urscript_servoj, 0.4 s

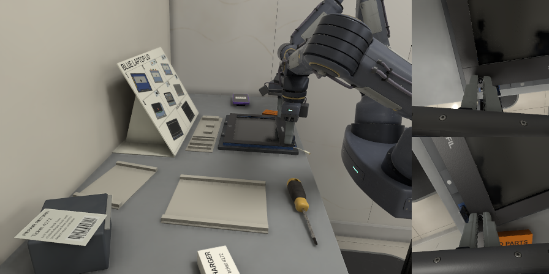R joints -24 19 -31 122 -16 40 114, 366 -250 38, 0 0 -100, 95 -31 0, 8. L joints 8 58 61 110 -66 75 -108, 366 2 38, 0 0 -100, -24 -97 0, 8. Torso joints 434. Base. Camera 496 910 396, 13 -92 -37, -99 -14 1
servoj([-0.4107, 0.3389, -0.5479, 2.1269, -0.2787, 0.6999, 1.9848]) # right
rq_move(237) # right
servoj([0.1473, 1.0067, 1.0664, 1.9255, -1.1501, 1.3168, -1.8863]) # left
rq_move(237) # left
set_torso([0.434])
set_base([0.000, 0.000, 0.0000])

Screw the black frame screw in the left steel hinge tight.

servoj([-0.4284, 0.3446, -0.5699, 2.1216, -0.2605, 0.7018, 2.0749]) # right
rq_move(202) # right
servoj([0.1542, 1.0131, 1.0762, 1.9230, -1.1547, 1.3270, -1.9944]) # left
rq_move(203) # left
set_base([0.000, 0.000, -0.0001])
